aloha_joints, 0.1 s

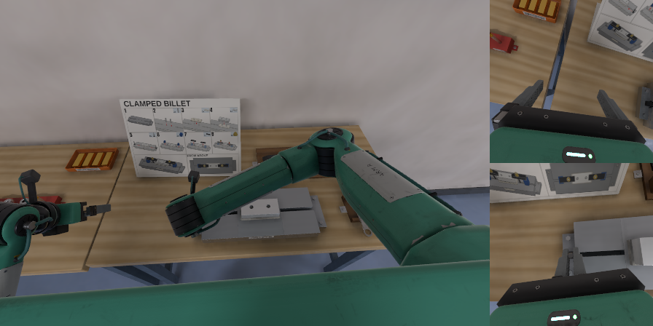R joints 68 1 -105 108 -145 93 107, 429 123 937, 51 5 -86, 9 -100 0, 8. L joints -19 34 23 137 -143 91 13, 410 431 1003, 51 3 -86, 6 -100 0, 110. Torso joints 760. Base. Head -4 52. Camera 129 -2 1544, 61 -4 -79, -7 -100 0
[-0.330, 0.587, 0.406, 2.397, -2.491, 1.591, 0.235, 1.00, 1.189, 0.015, -1.824, 1.890, -2.530, 1.616, 1.873, 0.08, 0.760, 0.000, 0.000, 0.000, -0.069, 0.907]

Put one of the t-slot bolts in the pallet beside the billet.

[-0.329, 0.587, 0.406, 2.397, -2.491, 1.591, 0.235, 1.00, 1.190, 0.019, -1.824, 1.891, -2.526, 1.616, 1.871, 0.00, 0.760, 0.000, 0.000, 0.000, -0.066, 0.907]
